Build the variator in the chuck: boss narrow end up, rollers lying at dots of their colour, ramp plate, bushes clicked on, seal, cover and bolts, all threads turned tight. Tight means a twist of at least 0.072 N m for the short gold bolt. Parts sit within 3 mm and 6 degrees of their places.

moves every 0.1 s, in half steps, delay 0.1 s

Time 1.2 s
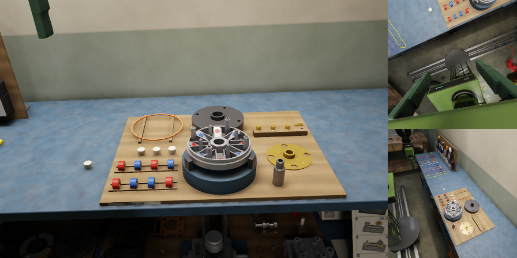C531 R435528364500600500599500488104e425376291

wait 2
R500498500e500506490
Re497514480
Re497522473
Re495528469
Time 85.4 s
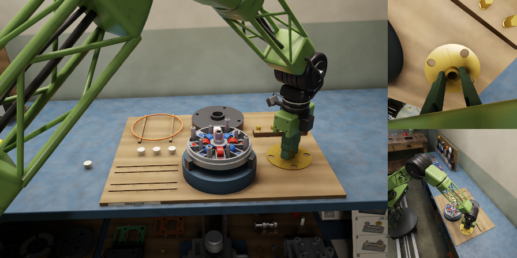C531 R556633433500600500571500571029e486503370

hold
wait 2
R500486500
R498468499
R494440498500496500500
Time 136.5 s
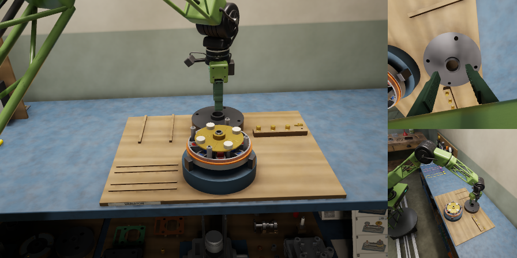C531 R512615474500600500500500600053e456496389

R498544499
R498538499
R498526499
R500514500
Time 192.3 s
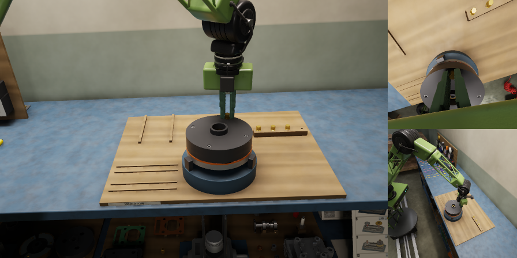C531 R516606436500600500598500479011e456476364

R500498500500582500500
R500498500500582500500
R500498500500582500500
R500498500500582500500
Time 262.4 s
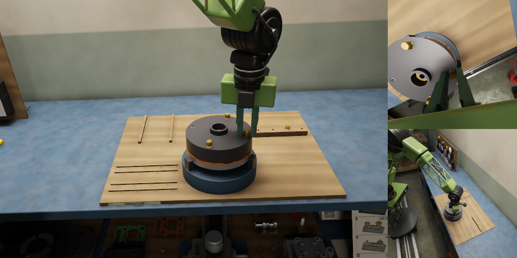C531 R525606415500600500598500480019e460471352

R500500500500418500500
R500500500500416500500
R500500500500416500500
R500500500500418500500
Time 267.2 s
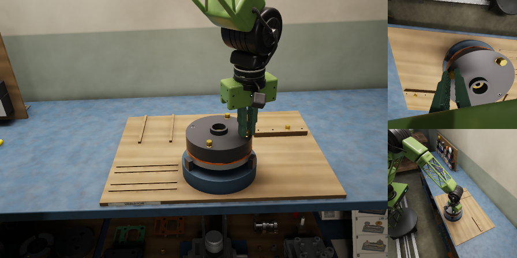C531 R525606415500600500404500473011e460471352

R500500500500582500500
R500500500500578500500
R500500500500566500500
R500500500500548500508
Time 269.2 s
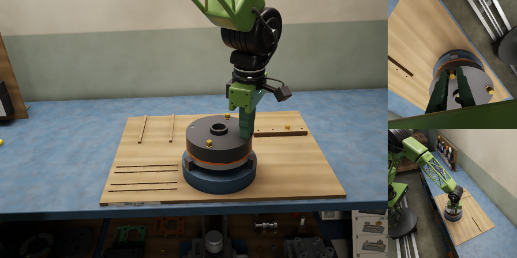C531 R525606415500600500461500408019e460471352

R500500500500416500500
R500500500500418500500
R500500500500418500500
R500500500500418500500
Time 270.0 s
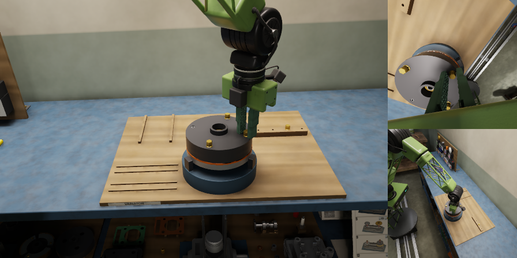C531 R525606415500600500575500434019e460471352

R500500500500416500500
R500500500500416500500
R500500500500418500500
R500500500500418500500
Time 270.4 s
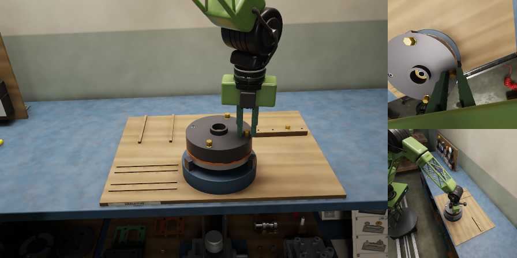C531 R525606415500600501599500490019e460471352

R500500500500416500500
R500500500500416500500
R500500500500418500500
R500500500500418500500
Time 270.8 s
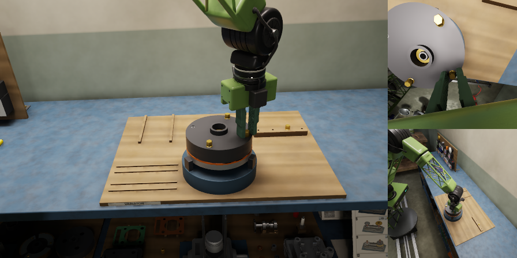C531 R525606415500600500587500549019e460471352

R500500500500418500500
R500500500500416500500
R500500500500420500500
R500500500500432500500
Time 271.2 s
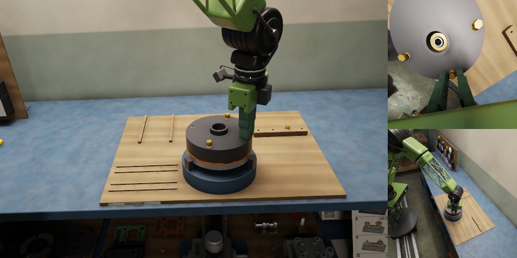C531 R525606415500600500542500591019e460471352

R500500500500448500500
R500500500500472500500
hold
hold
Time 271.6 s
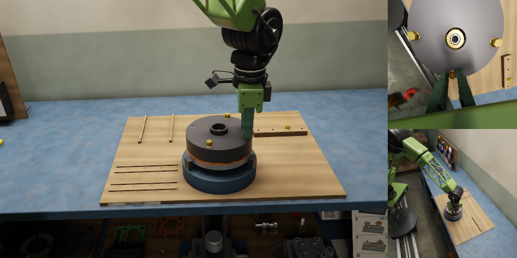C531 R525606415500600500505500600019e460471352

R500500500500504500489
R500500500500508500500
R500500500500524500500
R500500500500542500500
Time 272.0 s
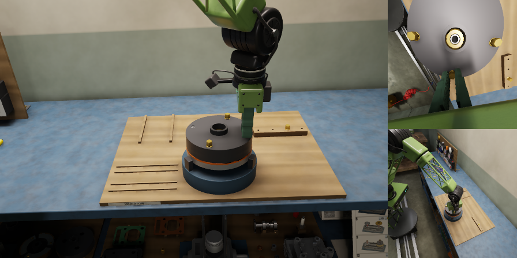C531 R525606415500600500508500600012e460471352

R500500500500560500500
R500500500500574500500
R500500500500582500500
R500500500500584500500
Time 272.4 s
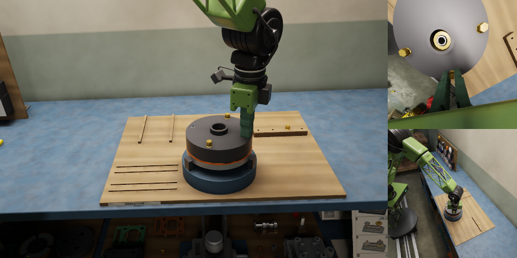C531 R525606415499600500548500588011e460471352

R500500500498582499500
R500500500498582499500
R500500500500582500500
R500500500500582500500
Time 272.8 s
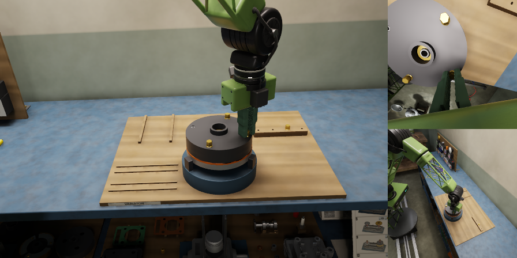C531 R525606415500600500593500537011e460471352

R500500500500582500500
R500500500500584500500
R500500500500584500500
R500500500500582500500
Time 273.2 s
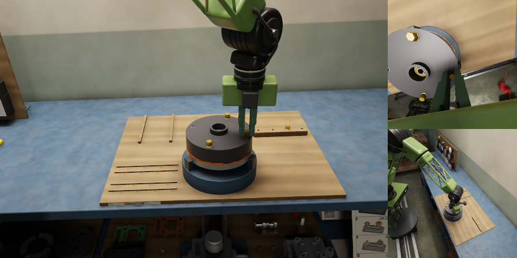C531 R525606415500600500599500484011e460471352

R500500500500582500500
R500500500500582500500
R500500500500582500500
R500500500500584500500
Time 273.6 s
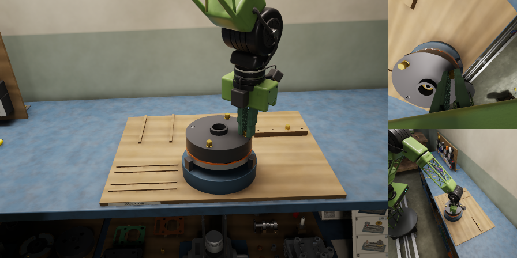C531 R525606415500600500571500430011e460471352

R500500500500584500500
R500500500498582499500
R500500500498582499500
R500500500500582500500
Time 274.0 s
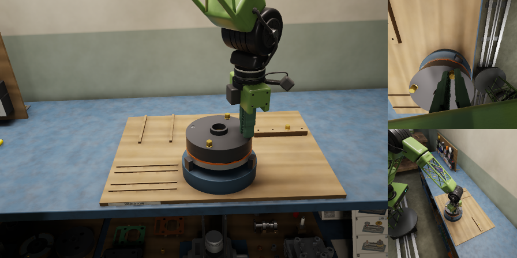C531 R525606415500600500518500402011e460471352

R500500500500582500500
R500500500500582500500
R500500500500584500500
R500500500500584500500
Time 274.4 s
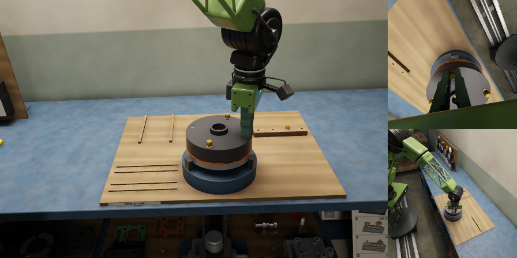C531 R525606415500600500458500409011e460471352

R500500500500582500500
R500500500500582500500
R500500500500582500500
R500500500500582500500
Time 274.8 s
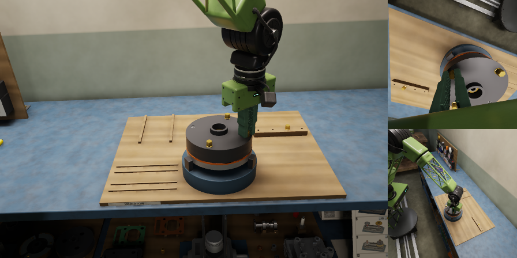C531 R525606415500600500413500451011e460471352

R500500500500582500500
R500500500500584500500
R500500500498582499500
R500500500498572499500
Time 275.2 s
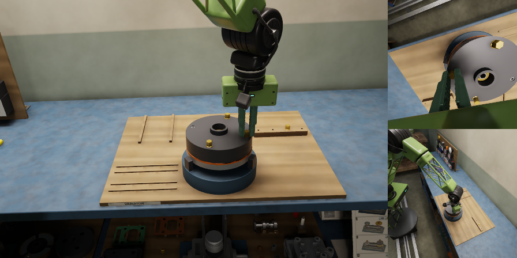C531 R525606415500600500401500510011e460471352

R500500500500560500508
R500500500500540500500
R500500500500518500500
R500500500500488500500
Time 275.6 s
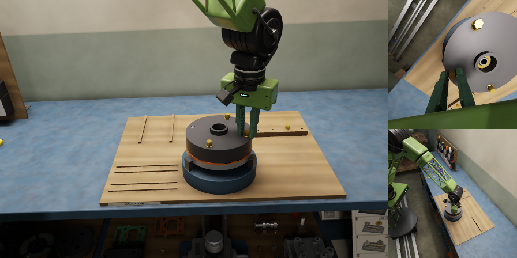C531 R525606415500600500414500552019e460471352

R500500500500462500500
R500500500500440500500
R500500500500424500500
R500500500500418500500
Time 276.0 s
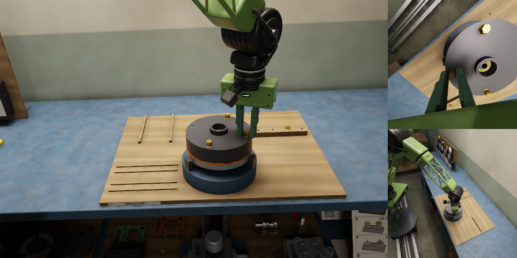C531 R525606415500600500405500530019e460471352

R500500500500418500500
R500500500500418500500
R500500500500416500500
R500500500500416500500
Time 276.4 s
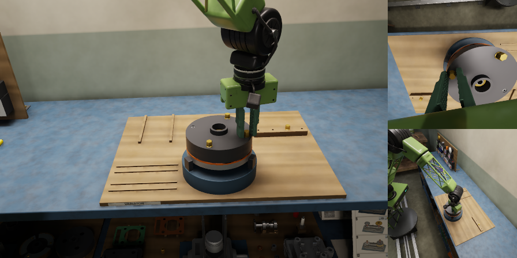C531 R525606415500600500407500463019e460471352

R500500500500418500500
R500500500500418500500
R500500500500416500500
R500500500500416500500
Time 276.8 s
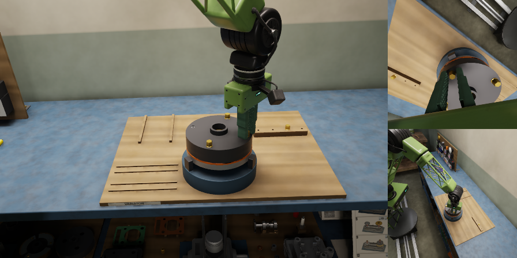C531 R525606415500600500440500420019e460471352

R500500500499418502500
R500500500499418502500
R500500500500416500500
R500500500500416500500
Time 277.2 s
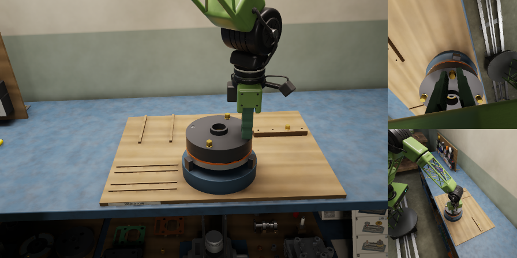C531 R525606415500600500497500400019e460471352

R500500500500418500500
R500500500500418500500
R500498500500416500500
R500500500500416500500
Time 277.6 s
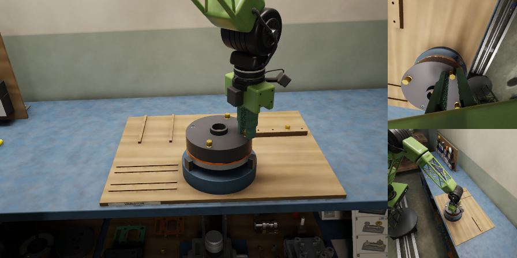C531 R525606415500600500562500422019e460471352

R500502500500418500500
R500500500500418500500
R500500500500418500500
R500500500499416502500
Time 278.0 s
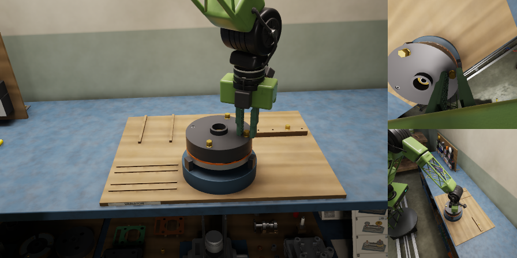C531 R525606415500600500594500465019e460471352

R500500500499416502500
R500500500500418500500
R500500500500418500500
R500500500500416500500
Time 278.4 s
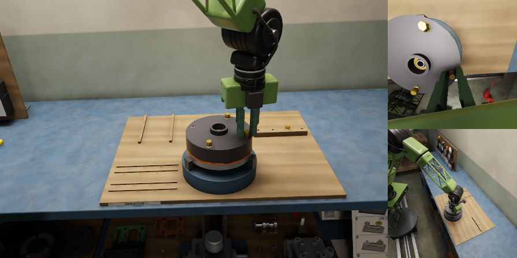C531 R525606415500600500597500526019e460471352

R502502501500416500500
R500498500500418500500
R500498500500418500500
R500500500500418500500
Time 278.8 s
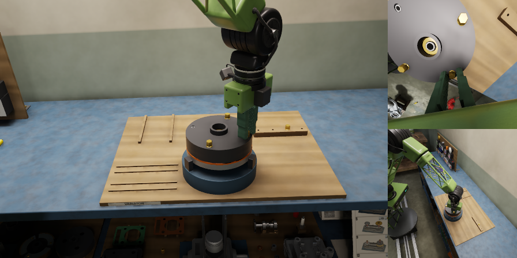C531 R525606415500600500563500577019e460471352

R500500500500424500500
R500500500500436500500
R500500500500458500500
R500500500500482500500
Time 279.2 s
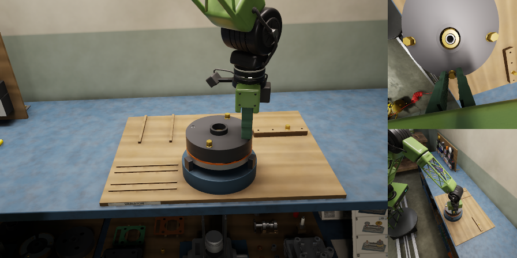C531 R525606415500600500513500599019e460471352

hold
hold
R500500500500504500488
R500500500500508500500
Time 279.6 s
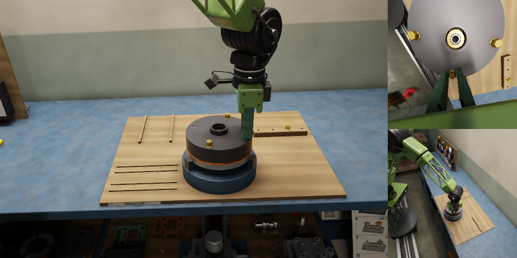C531 R525606415500600500505500600019e460471352

R500500500500522500500
R500500500500540500500
R500500500500560500500
R500500500500574500500
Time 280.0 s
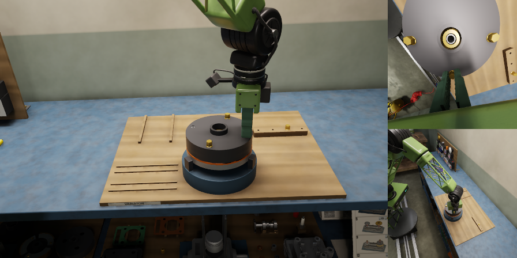C531 R525606415500600500522500598011e460471352

R500500500500580500500
R500500500500582500500
R500500500500584500500
R500500500500584500500
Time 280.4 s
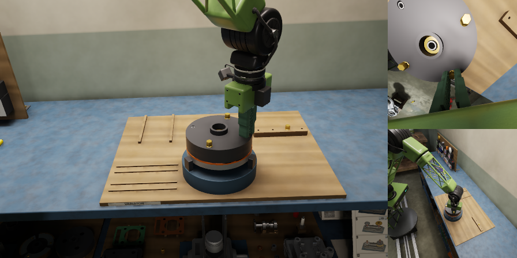C531 R525606415500600500577500564011e460471352

R500500500500582500500
R500500500500582500500
R500500500500582500500
R500500500500582500500
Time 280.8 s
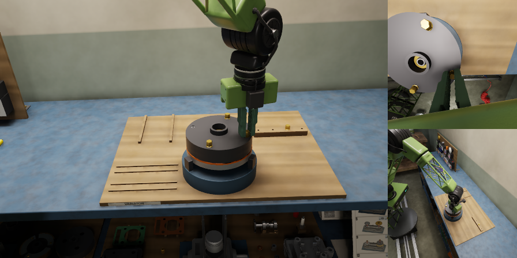C531 R525606415500600500600500508011e460471352

R500500500500584500500
R500500500500584500500
R500500500500582500500
R500500500500582500500
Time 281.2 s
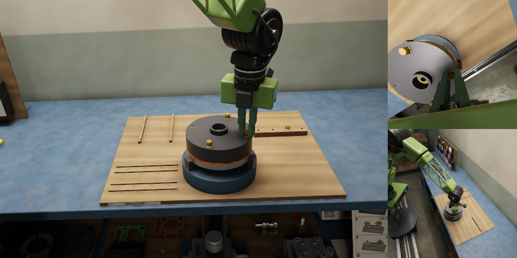C531 R525606415500600500589500455011e460471352

R500500500498582499500
R500500500498582499500
R500500500500582500500
R500500500500584500500
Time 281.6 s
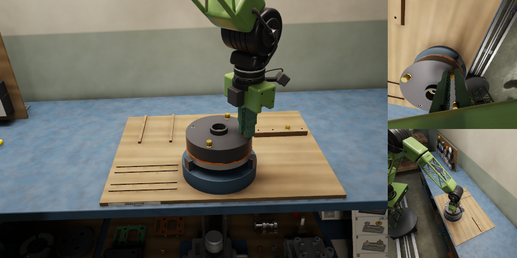C531 R525606415500600500541500409011e460471352

R500500500500584500500
R500500500500582500500
R500500500500582500500
R500500500500582500500
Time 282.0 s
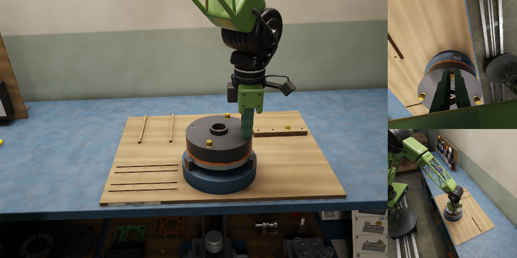C531 R525606415500600500488500401011e460471352

R500500500500582500500
R500500500500584500500
R500500500500582500500
R500500500498570499504
